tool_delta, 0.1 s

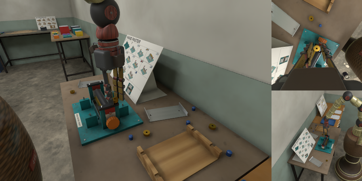R -86 292 481, 0 100 0, -60 0 -80, 32. Base. Camera 433, -2 49 87, 100 3 0

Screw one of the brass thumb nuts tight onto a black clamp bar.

R500500499500500446500 B500500500
